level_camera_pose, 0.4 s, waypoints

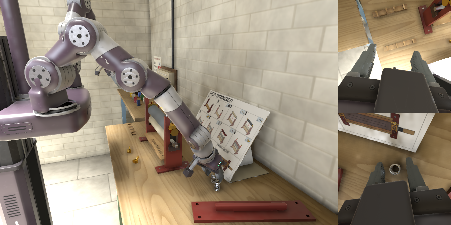R 168 468 694, 36 86 37, 72 1 -70, 44. L -285 223 1274, 54 84 -6, -11 0 -99, 72. Base. Camera 499, 0 30 95, 100 1 0
R542617423536586537572501430044 L429556568554584494489500401072 B500500500

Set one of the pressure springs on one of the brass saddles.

R542617423536586537572501430017
